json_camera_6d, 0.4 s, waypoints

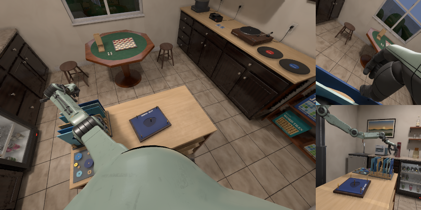R -607 -53 877, -3 49 87, -34 -83 45, 27, tips 20 33 148, 31 79 150, 8 79 150, -14 48 80. Base. Camera 974, 0 -59 -80
{"arm": {"position": [-0.607, -0.053, 0.877], "rotation": [-0.941, 0.277, -0.192, -0.336, -0.827, 0.452], "gripper": 0.027, "thumb": [0.020, 0.033, 0.148], "index": [0.031, 0.079, 0.150], "middle": [0.008, 0.079, 0.150], "ring": [-0.014, 0.048, 0.080]}, "base": [0.000, 0.000, 0.000]}

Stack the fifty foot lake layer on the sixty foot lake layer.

{"arm": {"position": [-0.619, -0.054, 0.876], "rotation": [-0.932, 0.291, -0.218, -0.360, -0.824, 0.438], "gripper": 0.027, "thumb": [0.020, 0.033, 0.149], "index": [0.030, 0.079, 0.149], "middle": [0.008, 0.079, 0.150], "ring": [-0.014, 0.048, 0.079]}, "base": [0.000, 0.000, 0.000]}
